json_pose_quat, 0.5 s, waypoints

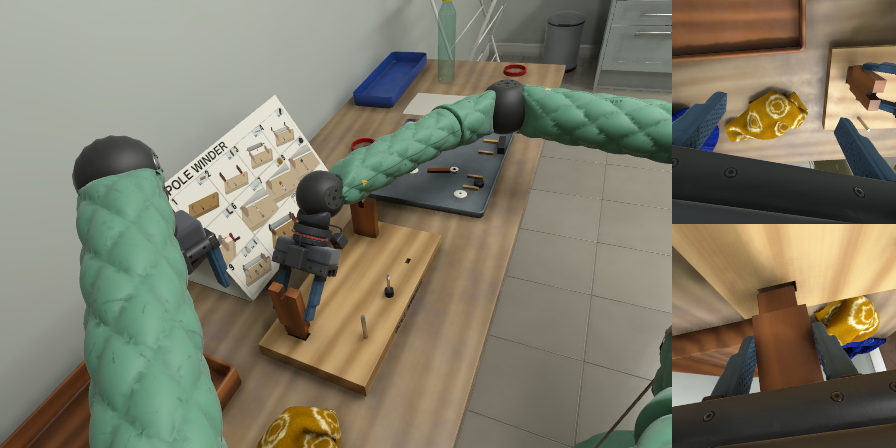R 677 415 99, -16 65 -74, -96 -27 -2, 55. L 661 583 279, 0 0 -100, 0 -100 0, 110. Base. Camera 183 702 732, 59 -50 -63, -72 -68 -13
{"right": {"position": [0.677, 0.415, 0.099], "rotation": [0.227, -0.744, 0.562, 0.282], "gripper": 0.055}, "left": {"position": [0.661, 0.583, 0.279], "rotation": [0.000, 1.000, 0.000, -0.001], "gripper": 0.110}, "base": [0.000, 0.000, 0.000]}

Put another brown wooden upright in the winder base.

{"right": {"position": [0.673, 0.419, 0.092], "rotation": [0.222, -0.753, 0.563, 0.259], "gripper": 0.045}}
